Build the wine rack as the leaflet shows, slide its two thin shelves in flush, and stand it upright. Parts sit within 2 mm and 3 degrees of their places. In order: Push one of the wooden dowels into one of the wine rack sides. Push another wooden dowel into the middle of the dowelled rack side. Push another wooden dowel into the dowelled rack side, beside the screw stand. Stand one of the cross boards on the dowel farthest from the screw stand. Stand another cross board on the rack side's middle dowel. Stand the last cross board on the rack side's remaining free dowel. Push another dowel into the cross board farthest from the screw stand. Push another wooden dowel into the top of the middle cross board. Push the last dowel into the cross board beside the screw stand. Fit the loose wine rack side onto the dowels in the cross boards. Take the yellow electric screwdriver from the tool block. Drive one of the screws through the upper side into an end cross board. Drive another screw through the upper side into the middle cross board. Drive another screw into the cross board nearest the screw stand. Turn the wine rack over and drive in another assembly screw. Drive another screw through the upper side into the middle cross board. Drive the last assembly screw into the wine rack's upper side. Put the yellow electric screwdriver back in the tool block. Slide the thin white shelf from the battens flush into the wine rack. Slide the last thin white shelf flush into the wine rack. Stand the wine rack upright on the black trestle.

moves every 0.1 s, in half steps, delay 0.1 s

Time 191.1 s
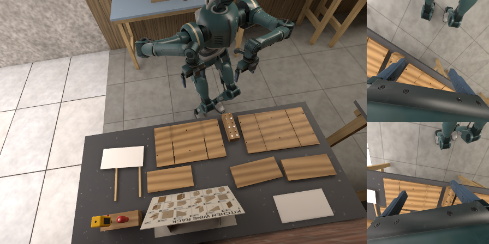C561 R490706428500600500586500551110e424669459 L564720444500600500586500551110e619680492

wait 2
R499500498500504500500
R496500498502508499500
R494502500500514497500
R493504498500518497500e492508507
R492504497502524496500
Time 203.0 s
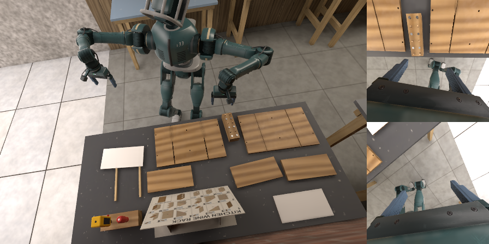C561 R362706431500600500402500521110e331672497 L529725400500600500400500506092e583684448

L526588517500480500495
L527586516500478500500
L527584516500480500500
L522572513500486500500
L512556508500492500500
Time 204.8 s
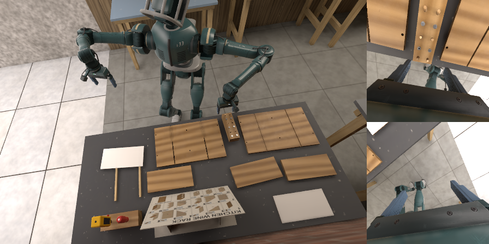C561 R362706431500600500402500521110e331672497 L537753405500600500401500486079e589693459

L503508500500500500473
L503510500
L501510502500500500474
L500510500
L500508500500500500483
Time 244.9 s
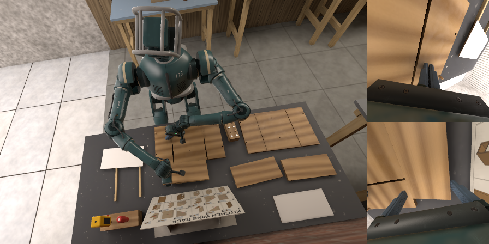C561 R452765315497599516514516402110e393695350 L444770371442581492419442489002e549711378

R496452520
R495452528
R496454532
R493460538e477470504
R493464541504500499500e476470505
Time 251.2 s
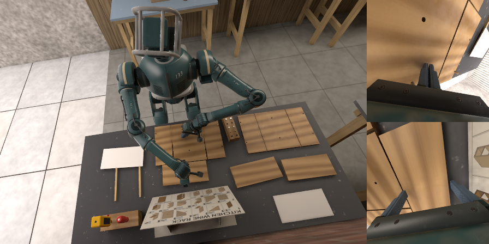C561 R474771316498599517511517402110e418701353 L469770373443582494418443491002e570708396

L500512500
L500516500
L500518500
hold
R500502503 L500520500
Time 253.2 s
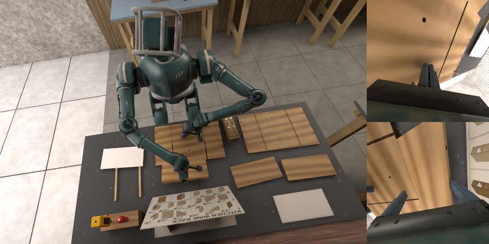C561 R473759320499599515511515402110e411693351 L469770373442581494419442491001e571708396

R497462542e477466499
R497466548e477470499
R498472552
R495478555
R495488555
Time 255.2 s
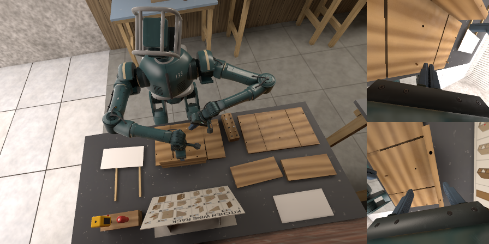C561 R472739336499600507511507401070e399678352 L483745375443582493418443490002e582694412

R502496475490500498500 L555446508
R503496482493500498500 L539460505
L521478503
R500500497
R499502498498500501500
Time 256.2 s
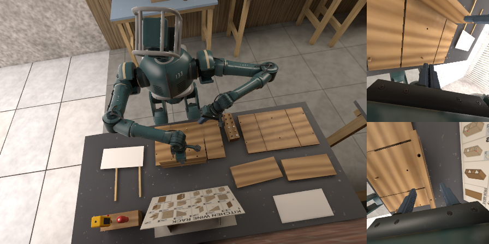C561 R472738331500600499511499401060e400677352 L496732376443582494418443491002e586691425

R515518502500500500492
R532536504500500500480
R549558507
R558568508500500500489
R552574508
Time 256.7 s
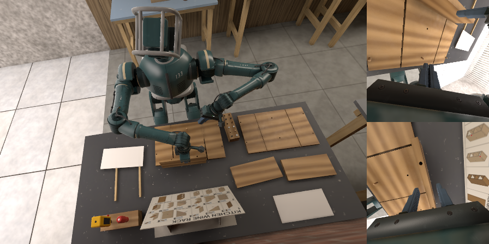C561 R476742331500600500511500401043e405681352 L496732376443582494418443491002e586691425

R542572506
R530568503
R523562501
R513544499
R504530499
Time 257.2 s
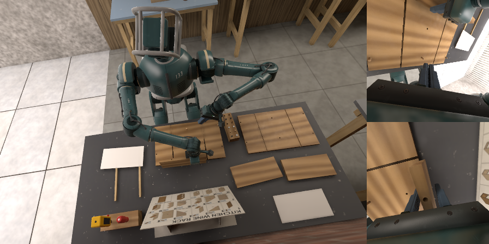C561 R488762333500600500511500401036e417691353 L496732376443582494418443491002e586691425

R500518500
R500512500
R500508500
R500506500
hold
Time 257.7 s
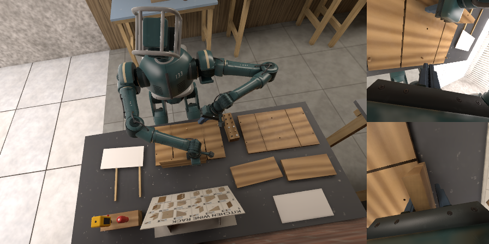C561 R489767333500600500511500401036e418694353 L496732376443582494418443491002e586691425

hold
R497506500500500500464
hold
hold
hold
hold
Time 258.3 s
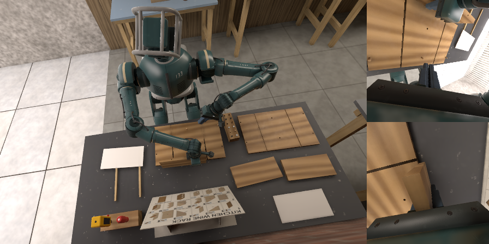C561 R489767333500600500511500401016e418694353 L496732376443582494418443491002e586691425

R499506498
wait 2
R499482498
R496456501500498500500 L502500499501500502508
R487430509498488501500 L503498495
R476424521500476503500 L506498489498500501521
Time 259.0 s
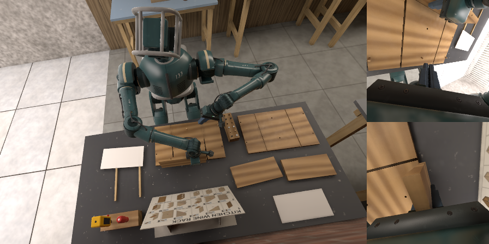C561 R488762333501600500512500401016e417692353 L496732376443582494419443491002e586691425

R467442526501468502500e463456495 L511498482
R460468527501464502500 L513496478498500501535
R454488532500458503500 L513494475500500503500
R449494536500452503500 L513496475500500503539
R445498540500448503500 L513496475
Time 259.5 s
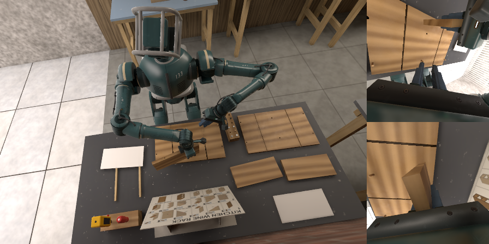C561 R478752340501600499544499410016e406683351 L499731371442581493419441491025e586691425

R441498541500446503500 L513494475500500500534
R439498543500444503500 L513494475501498502500
R439498546501442502500 L516496476500498503529
R439498546501442502500 L516496476
R440500544500444503500 L514496474498500501524
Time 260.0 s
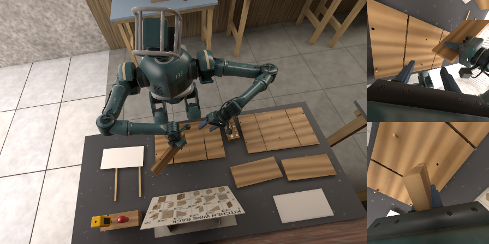C561 R463752351501600500582499443016e390682351 L503730364441580493421440490070e586691423

R439500543498444501500 L513496475
R439500543498444501500 L514496477500500503520
R439498543498444501500e448492516 L514494477
R442498543500446503500e451492517 L513494475500500503512
R451498535500454503500e458494516 L511496479
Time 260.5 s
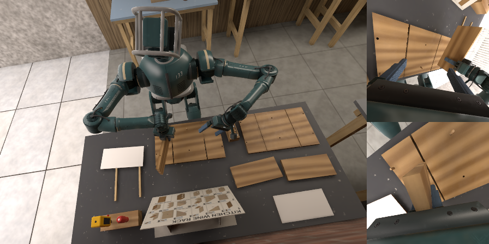C561 R447752363501600500600499491016e374682354 L506729358439579493421439491108e585692421

R463498527498466501500e467498513 L508498485
R481498514498482501500e480496507
R493498504500494500500
L500500500
R502498499497500500500
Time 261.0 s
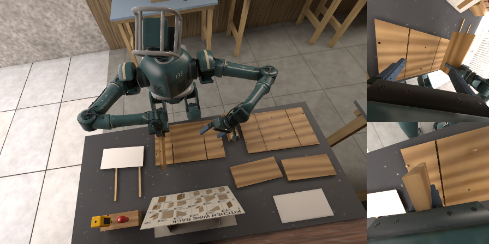C561 R440752367500600501599500512016e367681357 L508729355439579493422438491110e585692420

hold
hold
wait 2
B498498500
B492491500
B485482501
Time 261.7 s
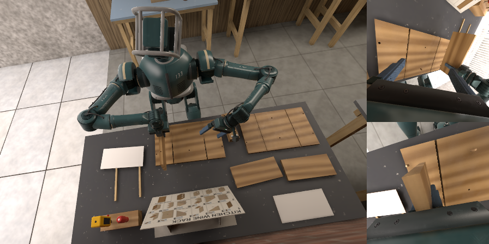C561 R440752367500600500599500512016e367681357 L508729355439579493422438491110e584692420

B480476502
B479474502
B481477501
B487483501
hold
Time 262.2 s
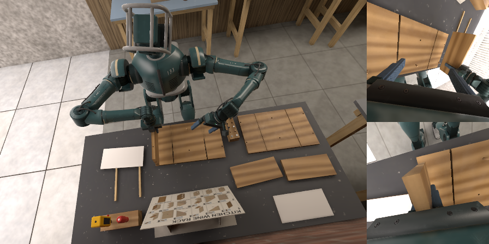C561 R428752375500600500599500513016e355681365 L496729363439579492422438490110e572692428

hold
hold
hold
hold
hold
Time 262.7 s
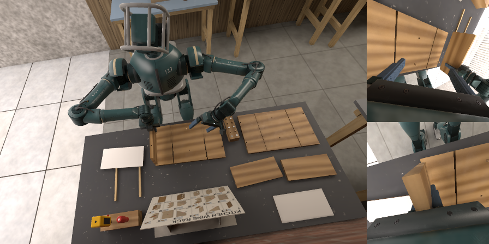C561 R427752376500600500599500513016e353681365 L494729364439579492422438490110e570692429

hold
R500504500 L461510495
R498512501 L421520489
R497518500 L402526485
R499516498 L405524485
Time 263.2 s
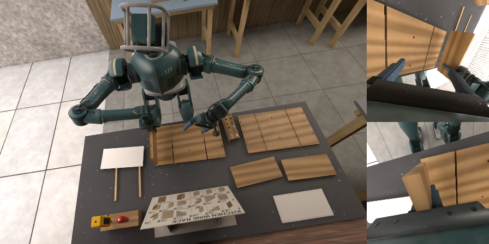C561 R426754376500600500599500513016e353682365 L484731363439579493422438490110e568692424

R499512498 L406524487
R499512498 L412522487
L442514492
hold
hold
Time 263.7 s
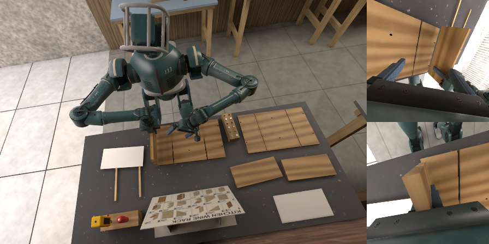C561 R426757376500600500599500513016e353684365 L464736360439579493422438490110e559693407

hold
R500498500
hold
L500500500
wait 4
R500496497
hold
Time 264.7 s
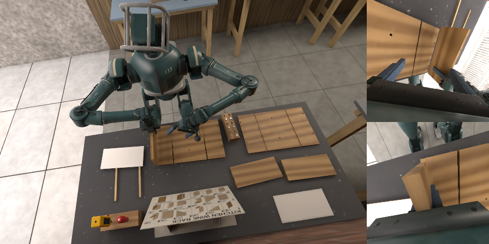C561 R426757376500600500599500513016e353684365 L464736360439579492422438490110e559693407

hold
hold
R499498508499502498500
R499498514499504498500
R499500511
R501504504
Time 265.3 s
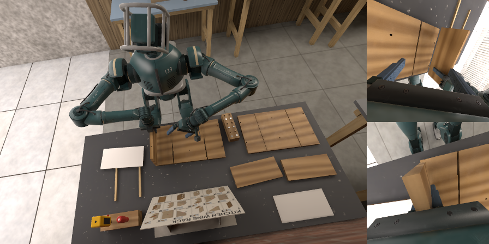C561 R426757377500600500599500512016e353684365 L464736360439579492422438490110e559693407

R500506500
R500506500
R500506500
R500506500
hold
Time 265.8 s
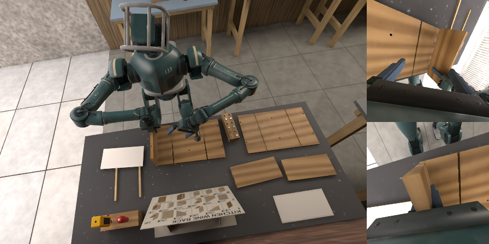C561 R426759378500600500599499511016e353685365 L464736360439579492422438490110e559693407

hold
hold
R500504497
R500510497
R500516497
R500522497
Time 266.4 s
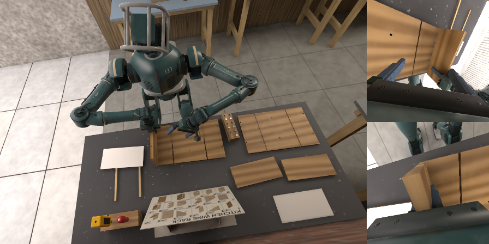C561 R426760378500600501599500511016e353686365 L464736360439579492422438490110e559693407

R500526497
R500528497
R500532497
R500534497
R500540497
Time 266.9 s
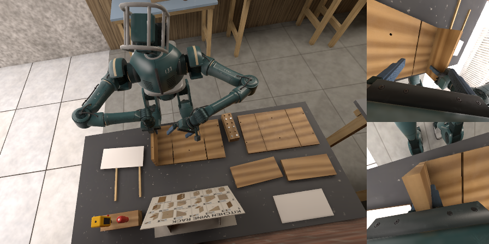C561 R426763378500600500599500511016e354688364 L464736360439579492422438491110e559693407

R500544497
hold
hold
hold
R500532497
R500518497
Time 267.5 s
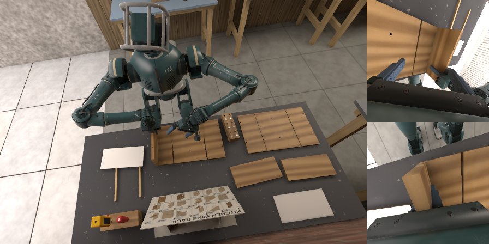C561 R426763378500600500599500511016e354688364 L464736360439579492422438491110e559693407

R500504497
R500494497500500500514
R500492497
hold
hold
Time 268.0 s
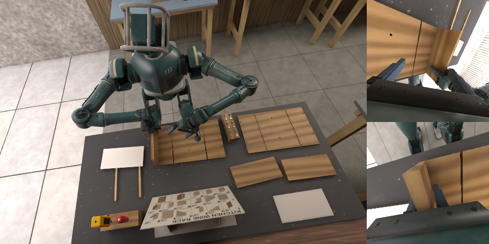C561 R426762377500600500599500512030e354688364 L464736360439579492422438490110e559693407

R500500500500500500506
R500498500
R500490500500500500504e496488501
R501460502e495470504 Le500492500
R501430502500500500503e494456508
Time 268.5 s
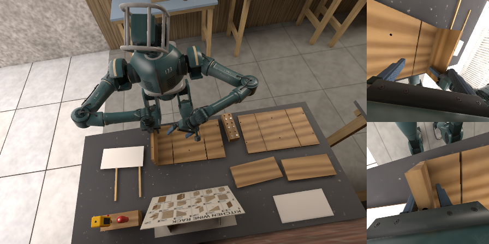C561 R426760377500600500599500511040e354687365 L464736360439579492422438490110e559693407

R501414502
R500412506
R499414511
R498420515 L500500500
R499450511
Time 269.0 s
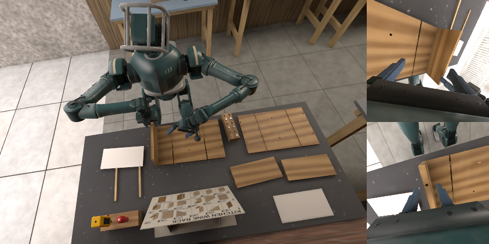C561 R426738379500600500599500512043e352675367 L464736360439579492422438490110e559692407

R501482504502502499500
R500500500
R499502498500500500500
hold
hold
R499498490503514503507 L504508483508500493500
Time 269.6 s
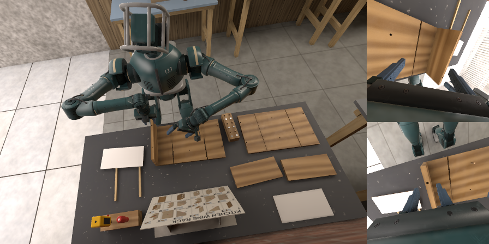C561 R426733380500600500599500511043e351672369 L464736360439579492422438490110e559692407

R500496479502530506517 L505516463516500488500
R499494466504546510500e514484498 L508526442524500485500
R498492462503556513514e520480498 L510532430530500479500
R499490456505562514500e519484497 L512534423533500477500
R497490457505564514512e520490496 L512532423531500475500
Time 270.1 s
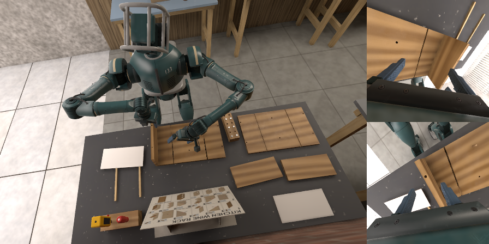C561 R426732374494600503598507482069e353670368 L466741349448585505416450481110e550692396

R498490459506560513500e519488497 L513532424528498478500
R500492463505556512511e519492497 L513530430527498479500
R500492463503558513500 L511526440524500482500
R500492460503560513508 L508520448521500484500
R500492457505562514500 L506514468512500489500
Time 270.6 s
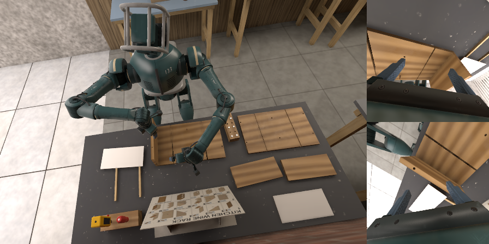C561 R425730364486598514573520434090e358668367 L469749331465589529408473471110e525693380

R501494456505562514506
R503496458505562514500
R503498458505562514504e522498494 L502500499
R501500456505562514500e524496495 L500500497500498500500
R502500453505562514500
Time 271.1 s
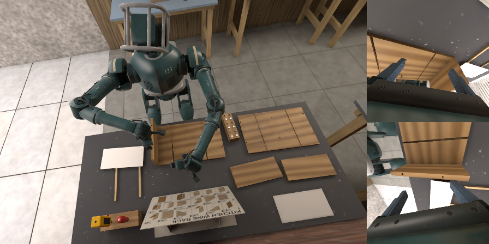C561 R426728353485595527523530407108e364667365 L470751327469589534407479470110e516694377

R503502452503562513500
R504504454503562513500
R503506455505564514500
R503506452505564514500
R505508451505562514500
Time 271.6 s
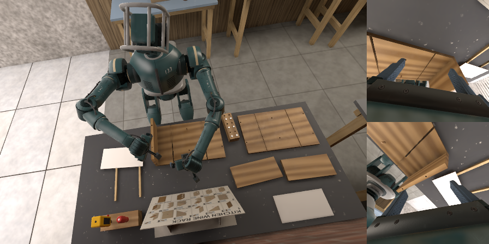C561 R427729341491592538466533412108e371669363 L470751326469589534407479469110e515694377

R505508451505562514500
R506508449503562513500
R505508448503562513500
R506508449505562514500
R505510451505562514500
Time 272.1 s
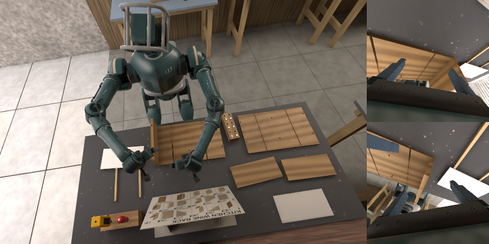C561 R428731329502590544424529442108e378674361 L470751326469589534407479469110e515694377

R504508456503554513500
R502506463502544509500
R503504479501526504500
R501502492500510503500
R502500499
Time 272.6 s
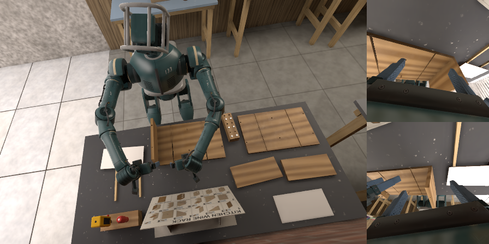C561 R429733317513589544403521487108e386680360 L470751326469589534407479469110e515694377

hold
hold
B500501500
B501503500
B502506500
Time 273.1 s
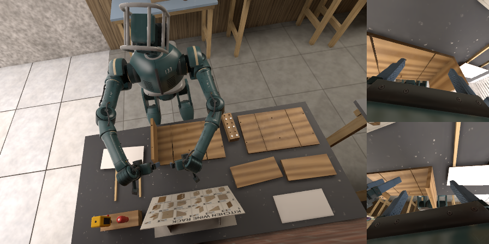C561 R429733317513589544403520487108e387680360 L470751326469589534407479469110e515694377

B502509500
B502512500
B503515500
B504518500
B504521500
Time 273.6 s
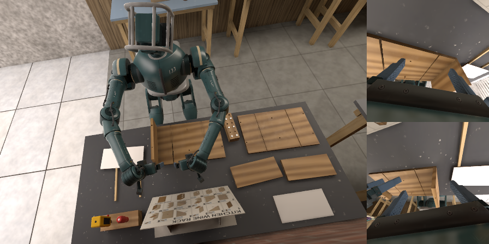C561 R435733317513589543403520487108e392680359 L476750326469589534407479469110e521694377

B505523500
B505525500
L500500500 B506528500
B506530500
B507532500
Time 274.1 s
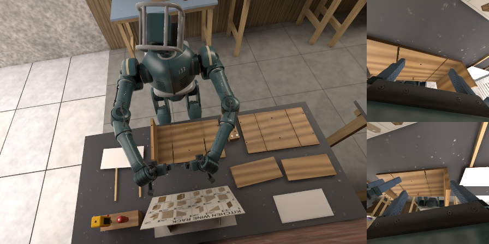C561 R449733316513589544403520487108e405680359 L489751325469589534407479469110e533694376

B507533500
B507535500
B508537500
B508539500
B508540500
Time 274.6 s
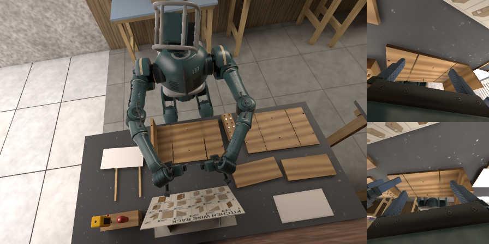C561 R467733315513589543403520487108e423680357 L508750324469589534407479469110e551694375

B508540500
B509541499
B509541499
B509541500
B509541500
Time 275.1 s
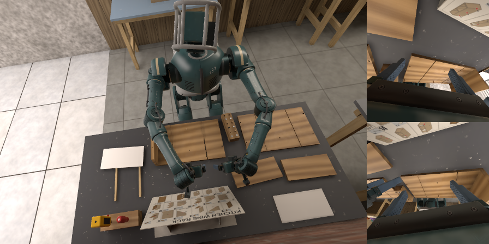C561 R489733313513589544403520487108e444680356 L529751322469589534407479469110e573694373

B509542500
B508542500
B508541500
B508539500
B508538500
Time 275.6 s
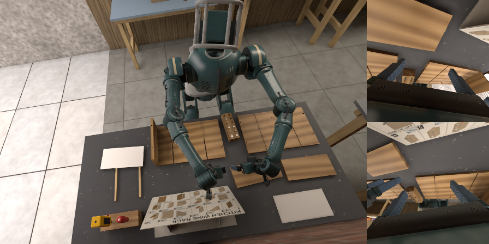C561 R511733312513589543403520487108e466680355 L551750321469589534407479469110e595694372

B508537500
B508536500
B507534500
B507533500
B506531500
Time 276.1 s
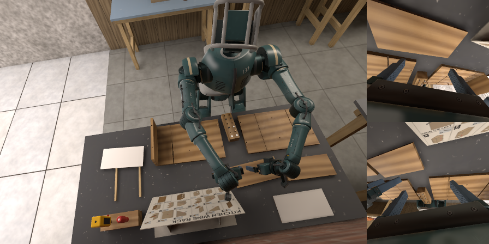C561 R530733310513589544403520487108e485680353 L570751320469589534407479469110e614694370

B506529500
B505526500
B505524500
B505521500
B504519500
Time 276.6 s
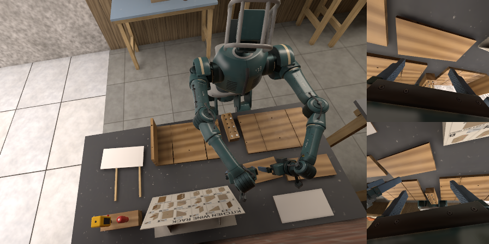C561 R544733310513589544403520487108e500680352 L585751319469589534407479469110e629694369

B503516500
B503513500
B502510500
B502507500
B501504500
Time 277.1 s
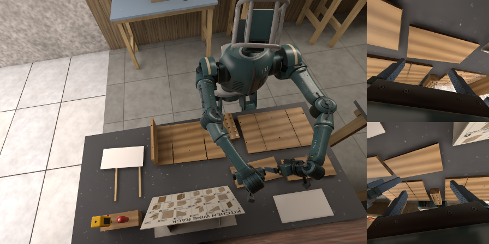C561 R551733309513589544403520487108e508680352 L592751318469589534407479469110e637694369

hold
hold
R500532500 L500510500
R501564502 L501520502
R501584502 L503526500
